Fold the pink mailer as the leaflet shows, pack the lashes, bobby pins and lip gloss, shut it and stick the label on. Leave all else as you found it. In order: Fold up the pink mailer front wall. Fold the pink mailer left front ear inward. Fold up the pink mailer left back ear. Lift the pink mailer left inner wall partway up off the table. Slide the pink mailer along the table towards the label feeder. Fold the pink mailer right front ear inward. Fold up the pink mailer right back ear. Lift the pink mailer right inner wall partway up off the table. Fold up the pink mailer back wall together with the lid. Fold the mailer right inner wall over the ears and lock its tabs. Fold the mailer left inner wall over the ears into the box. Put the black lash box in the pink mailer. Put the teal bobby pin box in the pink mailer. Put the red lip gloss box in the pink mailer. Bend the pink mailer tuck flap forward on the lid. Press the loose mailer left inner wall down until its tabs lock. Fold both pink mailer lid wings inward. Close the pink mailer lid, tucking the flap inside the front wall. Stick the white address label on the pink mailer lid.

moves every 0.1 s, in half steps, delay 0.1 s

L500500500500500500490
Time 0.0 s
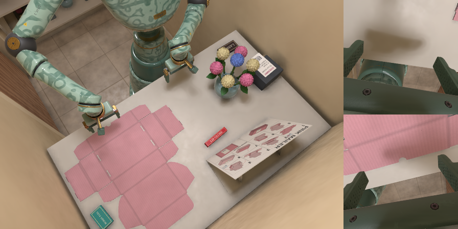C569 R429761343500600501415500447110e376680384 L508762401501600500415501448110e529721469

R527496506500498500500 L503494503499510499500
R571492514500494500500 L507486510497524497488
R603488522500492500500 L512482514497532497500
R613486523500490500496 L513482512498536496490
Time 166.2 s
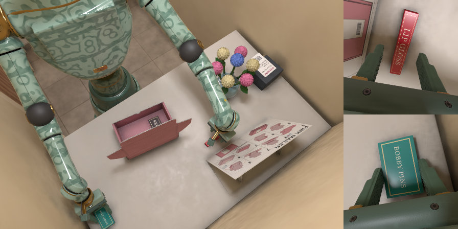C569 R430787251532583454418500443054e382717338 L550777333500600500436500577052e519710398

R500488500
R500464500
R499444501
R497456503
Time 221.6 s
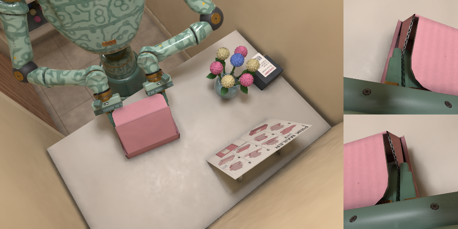C569 R444754336528566430407503464002e357722384 L495753357531566432410497456002e539704430

R494534516470498486500e477510525 L494534516470500486500
R496524510481498491500e486506515 L495522512481500491500
hold
R500502500500500500500 L499500499500500500500
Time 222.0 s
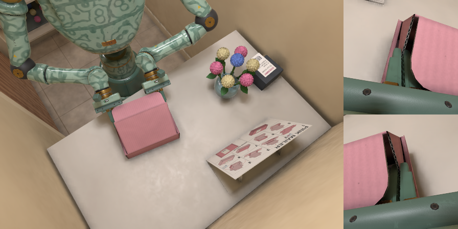C569 R443760339534550420407504463002e353724389 L493759360536550421410496456002e535710434

hold
hold
R500500500501500499510
hold
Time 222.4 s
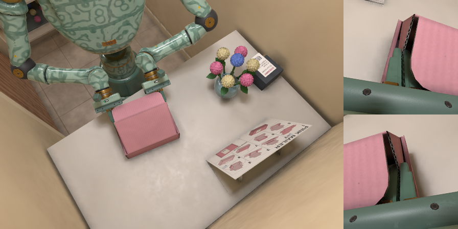C569 R443760339533550420407504464002e353724389 L493759360536550421410496456002e535711434

R500500500
hold
R499498501
R491490516
R477482528
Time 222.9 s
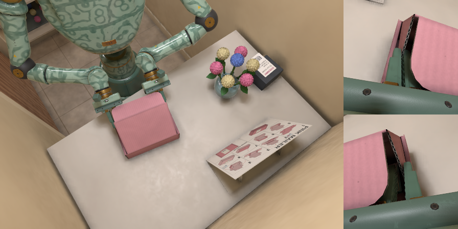C569 R443760339533550420407504464012e352724389 L493759359536550421410496456002e535711434

R453474519
R436468498499498501500e437474494
R449450493502496507500e450472484
R476434502505494513500e479480481
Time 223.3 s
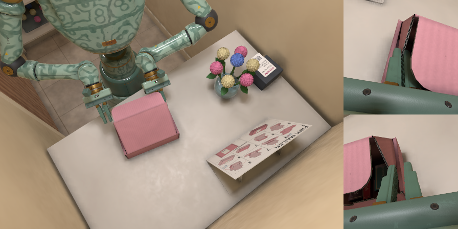C569 R433754342534551421407503463012e343722391 L493759359536550421410496456002e535710434

R495438506508490521500e502486477
R499452504511486529500e513486471
R499462504514482532500e519486468
R499466504515482531500e523486469
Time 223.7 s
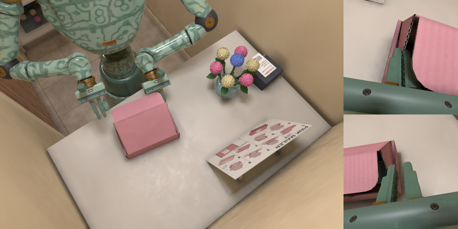C569 R431742343531563428412490453012e342717384 L493759359536550421410496456002e535711434

R502464504515480531500
R506464505515480531500
R512468505517478529500
R519470506517476529500
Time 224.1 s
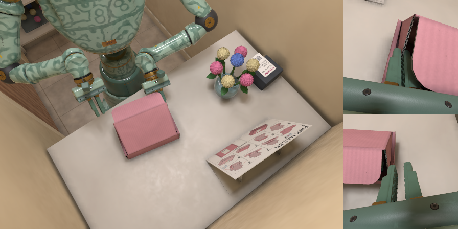C569 R432735344526574439422479441012e346715380 L493759359536550421410496456002e535711434

R524476506518476528500
R530482506517476526507
R533488506518476525500
R533492506519474523511
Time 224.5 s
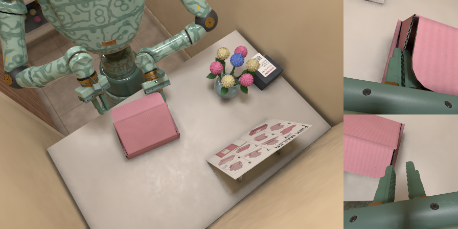C569 R437731345520586452439473426019e357712373 L493759359536550421410496456002e535711434

R534496504521472522500
R536498506519472520510
R536498506519472520500
R536498506521472519509
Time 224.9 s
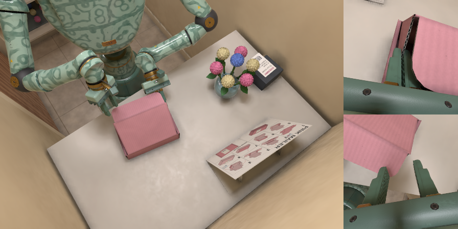C569 R444730346514594469459476412039e368707367 L493759359536550421410496456002e535711434

R536498506520472516500
R536498506522472515510
R536498506522470515500
R536498506522470512510
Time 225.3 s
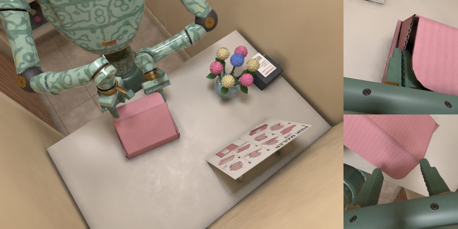C569 R451730347506599486481487403058e379701363 L493759359536550421410496456002e535711434

R536498506522470512500e549466491
R534496504523470510509e548462493
R535498503524470509500
R534502504524470506508
